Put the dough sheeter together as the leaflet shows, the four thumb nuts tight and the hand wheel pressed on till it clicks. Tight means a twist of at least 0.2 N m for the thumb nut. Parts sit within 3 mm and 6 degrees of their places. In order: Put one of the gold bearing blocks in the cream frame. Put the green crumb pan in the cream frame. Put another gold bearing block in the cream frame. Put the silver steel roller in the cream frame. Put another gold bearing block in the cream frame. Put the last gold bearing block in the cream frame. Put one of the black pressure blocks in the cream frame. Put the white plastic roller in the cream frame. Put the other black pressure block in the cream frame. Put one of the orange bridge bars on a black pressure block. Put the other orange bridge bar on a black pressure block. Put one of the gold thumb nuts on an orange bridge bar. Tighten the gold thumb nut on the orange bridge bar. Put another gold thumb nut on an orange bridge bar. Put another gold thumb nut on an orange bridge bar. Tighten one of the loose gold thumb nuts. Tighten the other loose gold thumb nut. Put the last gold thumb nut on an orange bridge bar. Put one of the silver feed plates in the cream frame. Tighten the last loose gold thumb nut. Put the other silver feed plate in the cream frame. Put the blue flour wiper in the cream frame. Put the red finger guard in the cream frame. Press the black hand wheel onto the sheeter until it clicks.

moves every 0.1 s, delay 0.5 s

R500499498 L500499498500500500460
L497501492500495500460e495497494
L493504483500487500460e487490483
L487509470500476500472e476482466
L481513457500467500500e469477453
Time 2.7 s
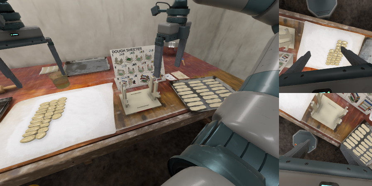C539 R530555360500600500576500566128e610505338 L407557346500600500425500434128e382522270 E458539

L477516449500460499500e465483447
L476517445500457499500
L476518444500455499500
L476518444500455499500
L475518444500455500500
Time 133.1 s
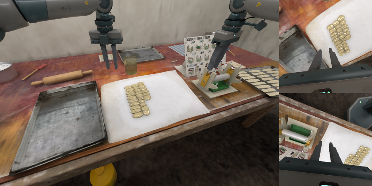C542 R595572380501600500413501451030e634515304 L465573381500600501600500495030e403511330 E500542

B502527530
B501539543
B501550555
B501559564
B501564570
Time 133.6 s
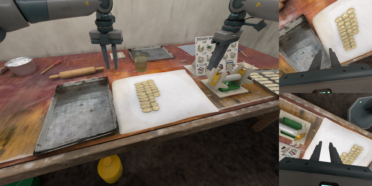C542 R594573381500600500413500451030e631515303 L465573381499600501600501495030e400511327 E500542

B500567575
B500568577
B500567577
B500564573
B500559567
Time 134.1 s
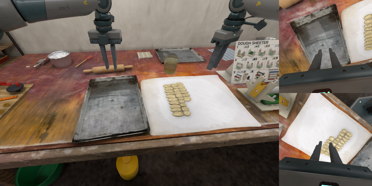C542 R594572380500600500413500451030e636515300 L464573381500600501600500495030e405510327 E500542

B501551558
B501541547
B501530535
B501519521
B502508510
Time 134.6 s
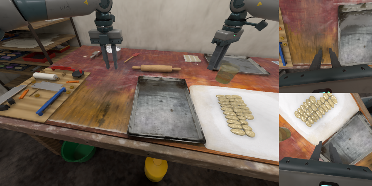C542 R595572380500600500413500451030e637515299 L465573381500600500600500495030e406510327 E500542

B506502509
B513502517
B522506528
B530510539
B537513549
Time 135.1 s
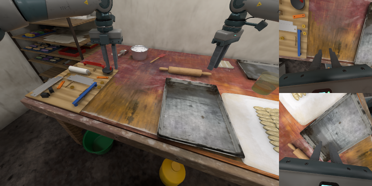C542 R595572380501600500413501451030e634515303 L466573381500600501600500495030e402510326 E500542

B543515557
B548516564
B551517569
B553518572
B555519573
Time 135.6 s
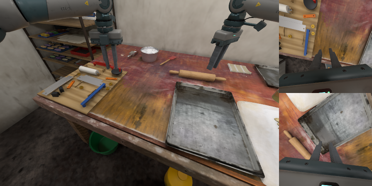C542 R594573381500600500413500451030e632515300 L464573382499600501600501495030e401511326 E500542

B555519573
B552519571
B549517567
B544515561
B539513553
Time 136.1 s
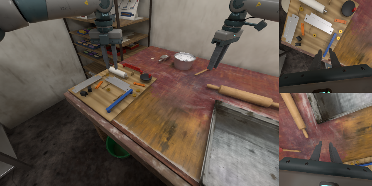C542 R594573380500600500413500451030e634515297 L465573381500600501600500495030e402510325 E500542

B532511543
B525508533
B516505522
B508502511
hold
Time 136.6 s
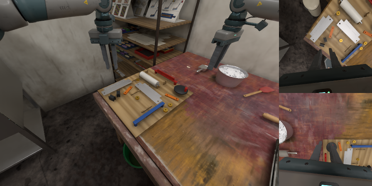C542 R594573380500600500413500451030e634515298 L465573380500600500600500495030e402510325 E500542

hold
hold
hold
hold
hold
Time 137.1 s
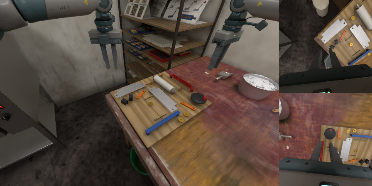C542 R595572380501600500413500451030e632515302 L465573380500600500600500495030e400510325 E500542

hold
hold
hold
hold
R490504504500500500530 L505509498500499500530
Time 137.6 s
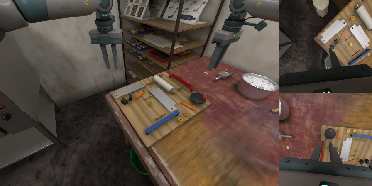C542 R594573380500600500413500451030e631515303 L465573381500600500600500495030e400510326 E500542

R480509510 L513520497
R463517519500499500500 L525537495500498500500
R451525527 L535551495500497500500
R441530533500498500500 L541561493500496500500
R437532535 L542564493500496499500
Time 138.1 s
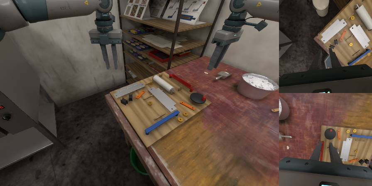C542 R594573380500600500413500451033e631515303 L465573381500600501600500495031e399510326 E500542

R436532535501498500500e444514543 L536564493500497499500
R436531534501498500500e441516540 L527562494
R436531534501498500500e437518538 L515554496
R437532534 L507544497
R443537531501498500500 L502526498
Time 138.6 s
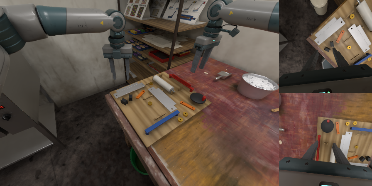C542 R578581390500600500414500450060e621517314 L477590379499600500600501499060e405517331 E500542

R453542525 L500513498
R469542516
R485537507
R495524502
hold
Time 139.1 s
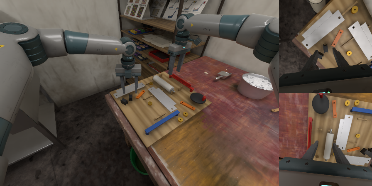C542 R552595405500600499415500447060e598523330 L486613378500600500600500501060e413528337 E500542

hold
hold
hold
R501508499500500500503 L500508500500500500475
R502517499 L500516500
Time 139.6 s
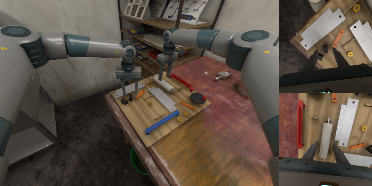C542 R542610410500600500416500446060e585533337 L486615377500600500600500501060e413530337 E500542

R502528498500501501495 L500520499
R501531499 L500517499e504509503
R500527498 L500510499
R500520498
R500511499
hold
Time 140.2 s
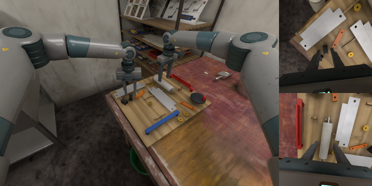C542 R543612411500600500416500446063e585535337 L486618378500600500600500501035e413532338 E500542

R500501499
R500499499500500499460 L500500499500500500465
R500498498500500499460
R500498499500500500460
R500498499500500500490
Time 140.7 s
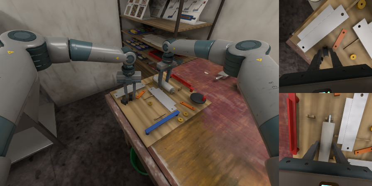C542 R543623410499600500415499447058e586541338 L486622378500600500600500501035e413533338 E500542

R500498499500500500490
R500498499500500500490
hold
hold
hold
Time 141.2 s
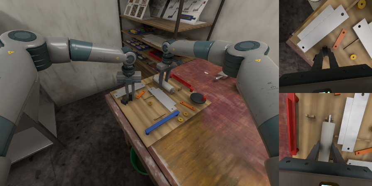C542 R543623410500600500415500447043e586541338 L486622378500600500600500501020e413533338 E500542

hold
R499491498 L499492499
R499481498 L499482499
R499462498 L500464499
R499446497 L499448498
R498436495501499500500 L495437498500499500500
R496437490501496500500 L487434499500496500500
R494448486500484500500e499474494 L470438500500487500500
R491461482500471500500e501480495 L454445502500477500500
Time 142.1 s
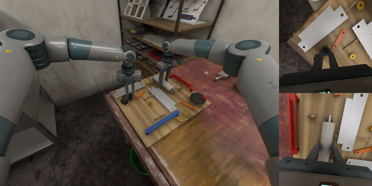C542 R543621410500600499415500447043e586540337 L486620377500600500600500501020e413532337 E500542

R488470478500461500500e503484495 L440451502500469500500
R486473474500457500500 L434454502500467500500
R485472472500456500500 L432455502500467501500e463478473
R486472471500456500500 L435457502500468501500
R486472470500456500500 L446464502499473501500
